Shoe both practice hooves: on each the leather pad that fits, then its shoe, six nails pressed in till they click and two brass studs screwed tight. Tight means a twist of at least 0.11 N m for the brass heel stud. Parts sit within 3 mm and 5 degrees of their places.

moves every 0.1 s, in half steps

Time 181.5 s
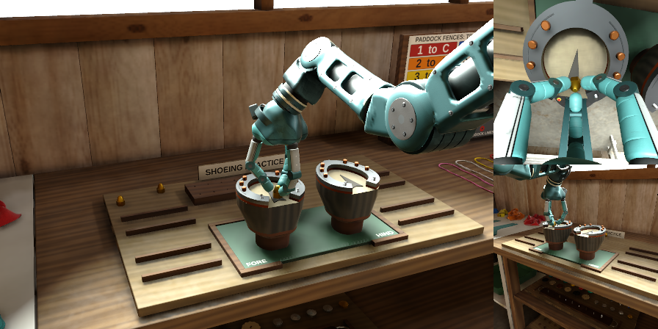C522 R515596464500600500600500498019t500483650i515509651m484509651e558543403

R493510502t500496502i503502501
R497510500i502501501m498501501
hold
Rt500499500
hold
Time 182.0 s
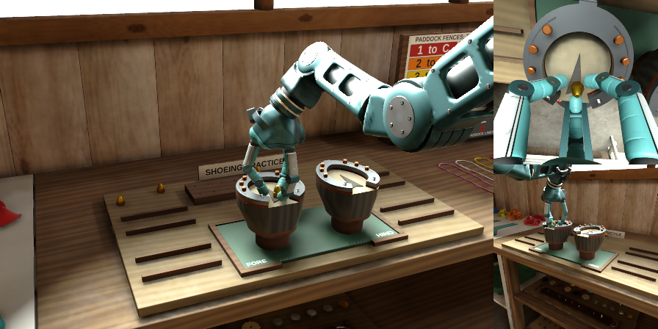C522 R514597464500600500600500499026t500479652i518511652m482511652e558542403

hold
R503502497500488500500
R507504496499478499500t500502500i498499500m502499500
R507504496499482499500t500508500i493496500m507496500
Rt500502499i498499499m502499499
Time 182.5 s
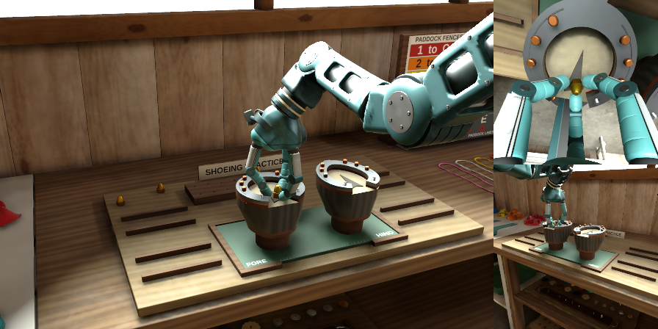C522 R515598463500600499600500509018t500483652i515509652m486508652e558541404

Rt500509496i489493494m511494495
Rt500516492i479488487m520488488
Rt500521489i474485483m525486483
hold
hold
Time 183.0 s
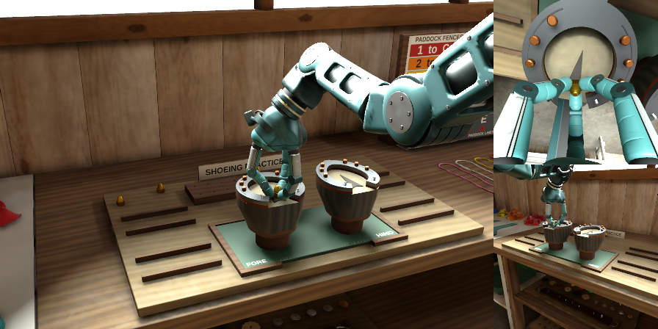C522 R515598463500600499600500509011t500486651i512507651m489506650e558541404

hold
hold
R500478500503498500500
R499456499503496500500
R494456495500484500500
R488472489500472500500
